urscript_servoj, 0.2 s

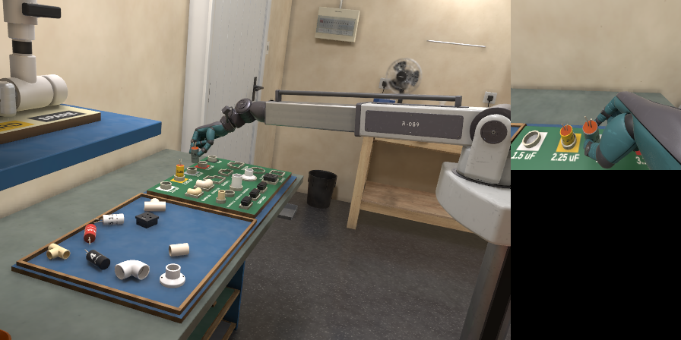R joints 33 82 301 40 -49 -7, 859 -371 921, 30 50 -81, 85 -52 -1, 6, tips 15 27 121, 16 64 122, 7 33 70, -8 29 65, -17 31 57. Torso joints 678. Base. Camera 622 1097 1337, 1 -95 -30, -99 -5 11
servoj([0.5789, 1.4388, 0.301, 0.7062, -0.8466, -0.1294])
rq_move(238)
set_thumb([0.015, 0.027, 0.121])
set_index([0.016, 0.064, 0.122])
set_middle([0.007, 0.033, 0.070])
set_ring([-0.008, 0.029, 0.065])
set_little([-0.017, 0.031, 0.057])
set_torso([0.678])
set_base([0.000, 0.000, 0.0000])

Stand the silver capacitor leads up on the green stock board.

servoj([0.5992, 1.3989, 0.303, 0.7730, -0.7073, -0.0184])
rq_move(255)
set_thumb([0.016, 0.039, 0.118])
set_index([0.017, 0.053, 0.120])
set_ring([-0.008, 0.029, 0.064])
set_little([-0.017, 0.031, 0.058])
set_base([0.000, 0.000, -0.0001])
